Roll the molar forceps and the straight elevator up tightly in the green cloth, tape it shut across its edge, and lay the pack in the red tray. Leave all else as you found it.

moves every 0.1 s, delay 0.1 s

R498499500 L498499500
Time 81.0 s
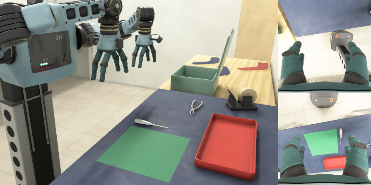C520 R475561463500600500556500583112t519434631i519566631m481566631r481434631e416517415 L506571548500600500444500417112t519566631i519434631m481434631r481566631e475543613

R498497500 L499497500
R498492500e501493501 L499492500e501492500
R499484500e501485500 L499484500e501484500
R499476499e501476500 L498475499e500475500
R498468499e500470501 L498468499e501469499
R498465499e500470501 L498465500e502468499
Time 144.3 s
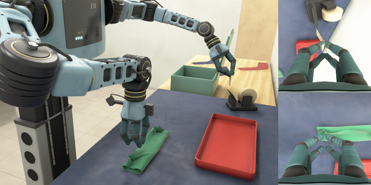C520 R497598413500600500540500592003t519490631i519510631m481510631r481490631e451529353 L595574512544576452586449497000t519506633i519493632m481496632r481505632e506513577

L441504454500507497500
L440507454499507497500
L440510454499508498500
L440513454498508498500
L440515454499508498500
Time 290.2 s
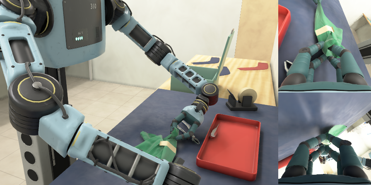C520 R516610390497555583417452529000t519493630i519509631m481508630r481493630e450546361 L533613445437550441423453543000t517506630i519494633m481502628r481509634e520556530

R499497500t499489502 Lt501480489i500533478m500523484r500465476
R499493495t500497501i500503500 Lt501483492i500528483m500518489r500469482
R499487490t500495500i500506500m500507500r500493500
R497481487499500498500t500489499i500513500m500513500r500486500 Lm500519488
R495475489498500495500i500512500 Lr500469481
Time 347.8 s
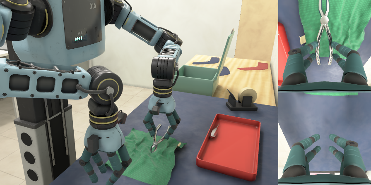C520 R481595371500600500591500458022t519481631i519519631m481519631r481481631e412521344 L516605435501600501407500538031t519523630i519476631m481469631r481530631e528545510

hold
hold
L499500501
hold
hold
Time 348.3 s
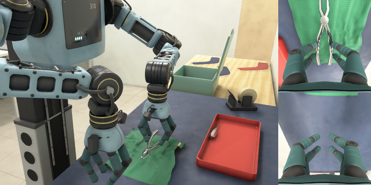C520 R481595371500600500591500458022t519481631i519519631m481519631r481481631e412521344 L514607432500600501409500542031t519523630i519476631m481469631r481530631e527546507

hold
hold
L500499502
hold
L500499502
L500499502
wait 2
L499508501
L499516501
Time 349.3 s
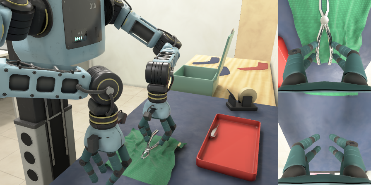C520 R481595371500600500591500458022t519481631i519519631m481519631r481481631e412521344 L514607433500600501409500542031t519523630i519476631m481469631r481530631e527546508

L499521501
L499521502
L500518502
L499515502
L499510501
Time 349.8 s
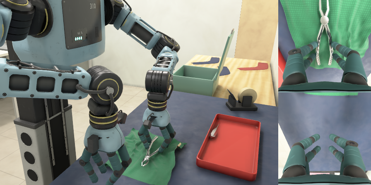C520 R481595371500600500591500458022t519481631i519519631m481519631r481481631e412521344 L514615433500600501409500542031t519523630i519476631m481469631r481530631e525549507

L499505501
hold
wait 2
Li500524491
Lt500491498i500516495m500519496r500482496
Lt500504500i500500499m500505499r500496499
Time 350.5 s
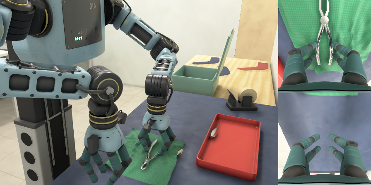C520 R481595371500600500591500458022t519481631i519519631m481519631r481481631e412521344 L514617433501600500409500542031t519523630i519476631m481469631r481530631e525549507

Lt500512500i500489500m500496500r500505500
Lt500513500i500487500m500494500r500506500
Lt500510500i500488500m500494500r500506500
Lm500495500r500503500
Lt500501500i500497500m500496500
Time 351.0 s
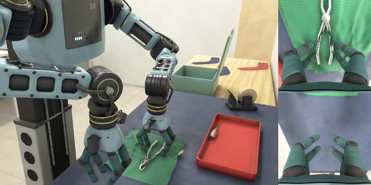C520 R481595371500600500591500458022t519481631i519519631m481519631r481481631e412521344 L514617433500600500409500542057t519537630i519463631m481464631r481537631e525550507

L500498501t500494500i500506500m500505500r500494500
L501488502t500497500i500505500m500505500r500495500
L504475503t500491499i500515498m500515498r500485498e508489502
L515465508t500485497i500524494m500524494r500476494e513483509
L530462515t500482496i500525493m500526493r500475493e516479516
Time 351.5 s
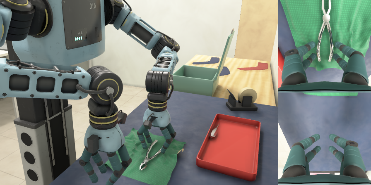C520 R481595371500600500591500458022t519481631i519519631m481519631r481481631e412521344 L515611433500600500409500542034t519527630i519476629m481476629r481523629e527547508

L546470522t500499502i500498502m500498502r500502502
L557481527t500505503
L563491529
L561496528500501500500
L542498520
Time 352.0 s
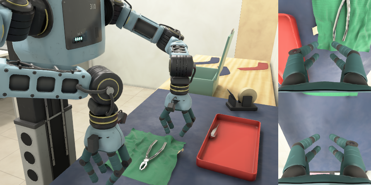C520 R481595371500600500591500458022t519481631i519519631m481519631r481481631e412521344 L537603443500600500409500542033t519525631i519476631m481475631r481524631e532540519

L523499512m500499500
hold
hold
hold
L510499505t500505500i500495500m500496500r500505500
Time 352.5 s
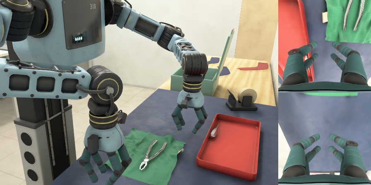C520 R481595371500600500591500458022t519481631i519519631m481519631r481481631e412521344 L543603445500600500410500543034t519525631i519475631m481474631r481525631e532539521

L523498508t500517500i500483500m500484500r500517500
L538497513500501500500t500527500i500473500m500473500r500527500
L549497516
L556497518
L558499517499501500500
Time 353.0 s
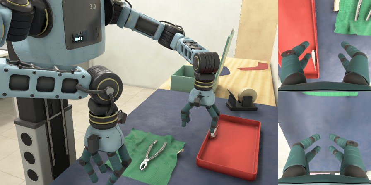C520 R481595371500600500591500458022t519481631i519519631m481519631r481481631e412521344 L557602450500600500410499544086t519552631i519449631m481449631r481550631e533537522

L559502513
L557505508
L549506504
L539506501
L524504500
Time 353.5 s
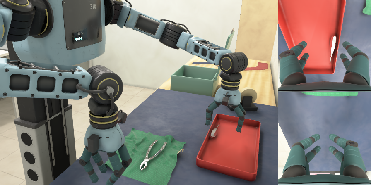C520 R481595371500600500591500458022t519481631i519519631m481519631r481481631e412521344 L579604453499600500410499544089t519553631i519447631m481447631r481552631e534535513

hold
hold
hold
hold
hold
hold
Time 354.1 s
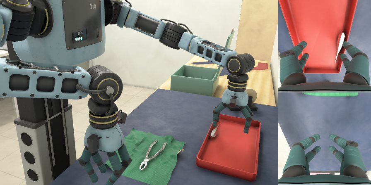C520 R481595371500600500591500458022t519481631i519519631m481519631r481481631e412521344 L582605452500600500410500544089t519553631i519447631m481447631r481552631e533535510

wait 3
L498500502t500488500i500512500m500512500r500488500
L497500503
L496501504t500488500i500512500m500511500r500489500
L496501504t500488500i500512500m500511500r500489500
L496501504t500488500i500512500m500512500r500488500
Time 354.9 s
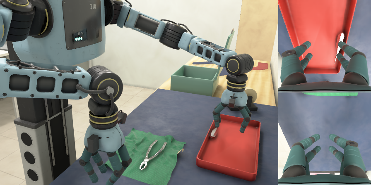C520 R481595371500600500591500458022t519481631i519519631m481519631r481481631e412521344 L581605453500600500410500544062t519538631i519461631m481460631r481540631e533535512

L496501505t500488500i500512500m500512500r500488500
L496501505t500495500i500506500m500511500r500490500
L495501504t500495500i500505500m500505500r500495500
L495501504t500498499m500502499r500498499
L496501504t500493499i500509498m500508498r500492498
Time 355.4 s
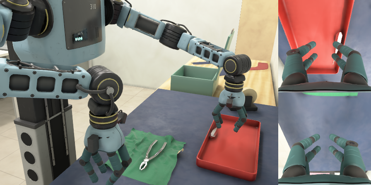C520 R481595371500600500591500458022t519481631i519519631m481519631r481481631e412521344 L580606454500600500410500544039t519527631i519472631m481472631r481528631e533536514

L496501505t500499500i500501500m500501500r500499500
L496502505t500494499i500509498m500510498r500491498
L496502505t500502501i500499501m500499501r500501501
L496501504
L496501504m500496501r500504501
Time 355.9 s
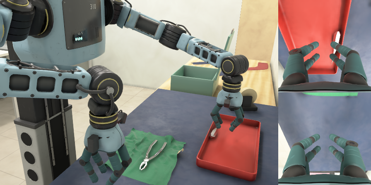C520 R481595371500600500591500458022t519481631i519519631m481519631r481481631e412521344 L579607456500600500410500544032t519524631i519476631m481477631r481523631e533537516

L496501504i500498500
L496501504
L496501504
L496501504e501498503
L495502504
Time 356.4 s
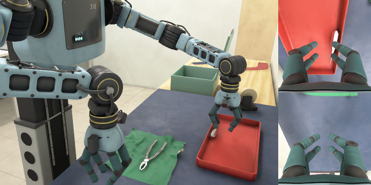C520 R481595371500600500591500458022t519481631i519519631m481519631r481481631e412521344 L577607457500600500410500544035t519525632i519475631m481475631r481525631e533537518

L496504504
L498507503
L499509502
L499510501
hold
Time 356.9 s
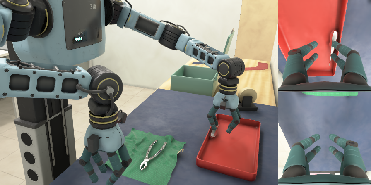C520 R481595371500600500591500458022t519481631i519519631m481519631r481481631e412521344 L577610458500600500410500544035t519525632i519475631m481475631r481526631e533538519

L499504501
hold
hold
Lt500501499
hold
L501501500
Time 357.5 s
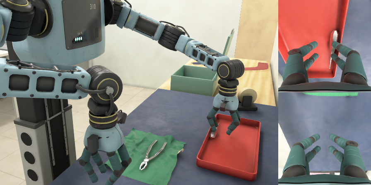C520 R481595371500600500591500458022t519481631i519519631m481519631r481481631e412521344 L577611458500600500410500544035t519525631i519475631m481475631r481526631e533538518

L505500498
L508499496t499500501
L512499495
L513499494
L514500494
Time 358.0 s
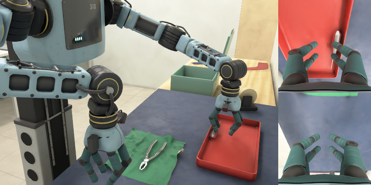C520 R481595371500600500591500458022t519481631i519519631m481519631r481481631e412521344 L580611456499600500410499544035t518526631i519475631m481475631r481526631e533538513

L514499494
L513499494t501500500
L513499494
L513499494
L509495495
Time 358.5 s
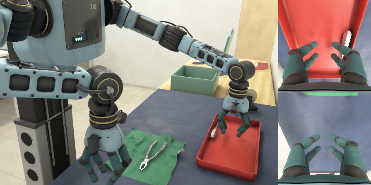C520 R481595371500600500591500458022t519481631i519519631m481519631r481481631e412521344 L586611453499600500410499544035t519526631i519475631m481475631r481526631e532536504

L502489498
L493485500
L483484502
L480487502
hold
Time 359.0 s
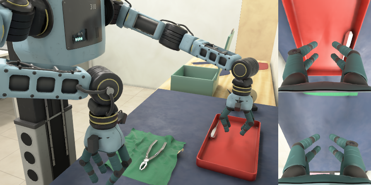C520 R481595371500600500591500458022t519481631i519519631m481519631r481481631e412521344 L585607452500600500410500544035t519526631i519475631m481475631r481526631e533535508

hold
L496499501
hold
hold
L499499501
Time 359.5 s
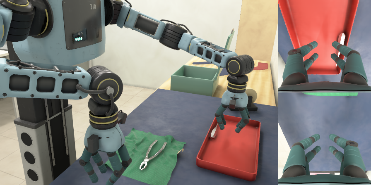C520 R481595371500600500591500458022t519481631i519519631m481519631r481481631e412521344 L582606452500600500410500544035t519526631i519475631m481475631r481526631e533535510

Lt500505500i500494500m500494500r500506500
Lt500517500i500482500m500482500r500518500
L500500502t500526500i500473500m500473500r500527500
L500501502i500478500r500522500
L500501503
L500501503
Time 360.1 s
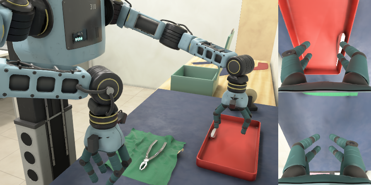C520 R481595371500600500591500458022t519481631i519519631m481519631r481481631e412521344 L582606452500600500410500544084t519551632i519450632m481451632r481550632e533536510

L500501503
L499501503
L499501503
L499501503
L500501502
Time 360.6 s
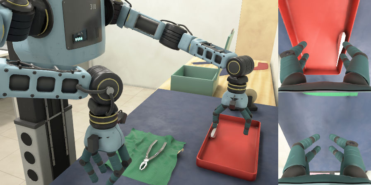C520 R481595371500600500591500458022t519481631i519519631m481519631r481481631e412521344 L582607453500600500410500544089t519553631i519447631m481447631r481553631e533536510

L500501502
L500501502
L500501503
hold
L500501503
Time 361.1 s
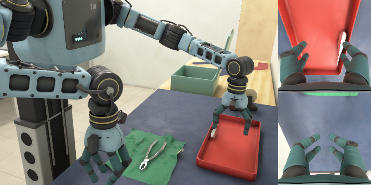C520 R481595371500600500591500458022t519481631i519519631m481519631r481481631e412521344 L583607453500600500410500544089t519553631i519447631m481447631r481553631e533536510

hold
L500501503
hold
L500501502
L499501502
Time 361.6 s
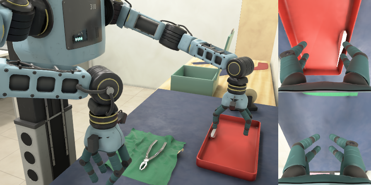C520 R481595371500600500591500458022t519481631i519519631m481519631r481481631e412521344 L583608454500600500410500544089t519553631i519447631m481447631r481553631e533536510

L499504502
L499507502
L499509502
L499509501
L499506501
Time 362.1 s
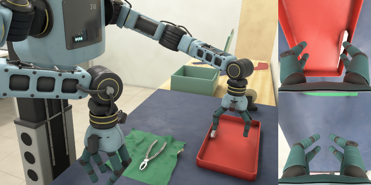C520 R481595371500600500591500458022t519481631i519519631m481519631r481481631e412521344 L583610454500600500410500544089t519553631i519447631m481447631r481553631e532537510

L500503501
L503501499
L506501498
L509500496
L510500496
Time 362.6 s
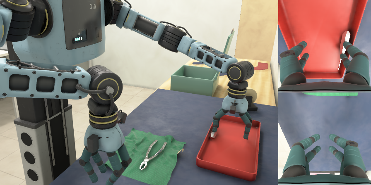C520 R481595371500600500591500458022t519481631i519519631m481519631r481481631e412521344 L584611454499600500410499544091t519554631i519447631m481447631r481553631e532537506

L511500495
L510500495t499498500
hold
L502499499
Lt500501500
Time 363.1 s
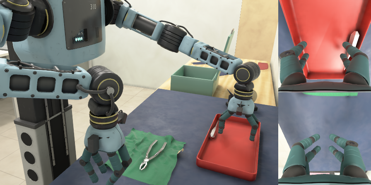C520 R481595371500600500591500458022t519481631i519519631m481519631r481481631e412521344 L588612451499600500410499544089t518552631i519447631m481447631r481553631e530535497

hold
hold
hold
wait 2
L498498502
hold
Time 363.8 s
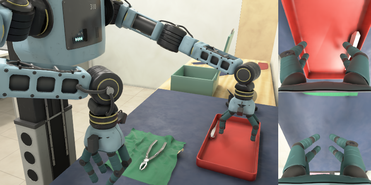C520 R481595371500600500591500458022t519481631i519519631m481519631r481481631e412521344 L589612451500600500410500544090t518553631i519447631m481447631r481553631e530535497

hold
hold
hold
L494495504
L489492505
L483493508e508502534
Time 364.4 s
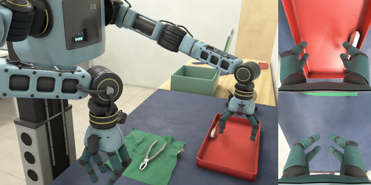C520 R481595371500600500591500458022t519481631i519519631m481519631r481481631e412521344 L588611452500600500410500544090t518553631i519447631m481447631r481553631e531536501

L480497509
L484504507
L490508504
L495508502
hold
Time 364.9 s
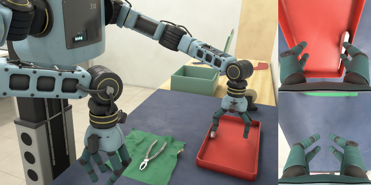C520 R481595371500600500591500458022t519481631i519519631m481519631r481481631e412521344 L583611454500600500410500544090t518553631i519447631m481447631r481553631e532537509

hold
hold
Lt501500500
hold
L501502500
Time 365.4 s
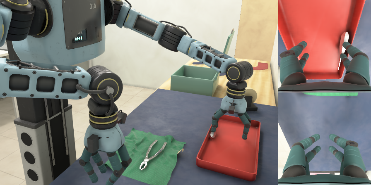C520 R481595371500600500591500458022t519481631i519519631m481519631r481481631e412521344 L582611454499600500410499544090t518553631i519447631m481447631r481553631e532537508

L503501499
L505500498
L507500497t501498501
L508500496
L509500496t500497501
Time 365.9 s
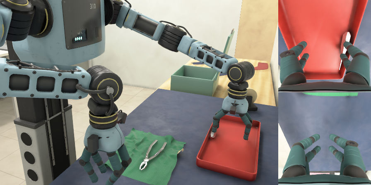C520 R481595371500600500591500458022t519481631i519519631m481519631r481481631e412521344 L584612453499600500410499544092t519555631i519447631m481447631r481553631e532536505

L510501496t500496501
L510501497t500496501
L507501498
L504499499t499500500
hold
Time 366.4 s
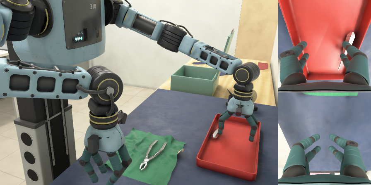C520 R481595371500600500591500458022t519481631i519519631m481519631r481481631e412521344 L588612451499600500410499544088t519551632i519447631m481447631r481553631e530535496

Lt500502500
hold
hold
L496492504
L492486507
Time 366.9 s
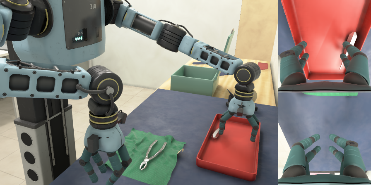C520 R481595371500600500591500458022t519481631i519519631m481519631r481481631e412521344 L588612451500600500410500544090t519553632i519447631m481447631r481553631e530535496

L486486511
L482490515
L484495513
hold
hold
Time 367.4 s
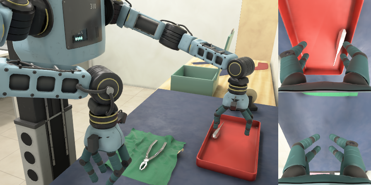C520 R481595371500600500591500458022t519481631i519519631m481519631r481481631e412521344 L583608455500600500410500544090t519553632i519447631m481447631r481553631e533536511

hold
hold
hold
L503502510
L508503518
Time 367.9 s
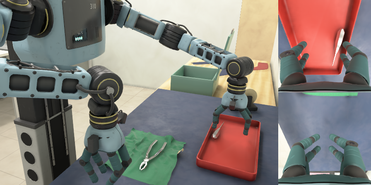C520 R481595371500600500591500458022t519481631i519519631m481519631r481481631e412521344 L583608455500600500410500544090t519553632i519447631m481447631r481553631e533536511

L512505525
L513506527
L509510521
L505513514
L501515506
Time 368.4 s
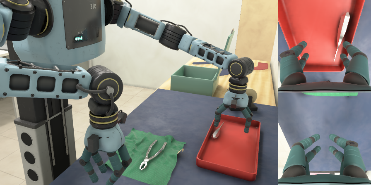C520 R481595371500600500591500458022t519481631i519519631m481519631r481481631e412521344 L588611464499600500410500544090t519553632i519447631m481447631r481553631e533537514

L499514501
L497510496
L495506491
L494502488
L494500487
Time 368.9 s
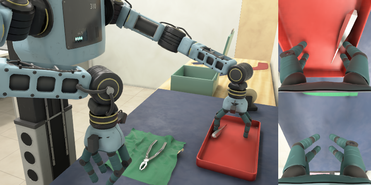C520 R481595371500600500591500458022t519481631i519519631m481519631r481481631e412521344 L587615462500600500410500544090t519553632i519447631m481447631r481553631e532539511

L494499487
L494499487
L494499487
L495499487
L495499487
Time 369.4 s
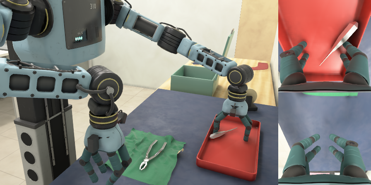C520 R481595371500600500591500458022t519481631i519519631m481519631r481481631e412521344 L585615456500600500410500544090t519553632i519447631m481447631r481553631e531539507

L495499486
L495499486
L495499487
L496499491
hold
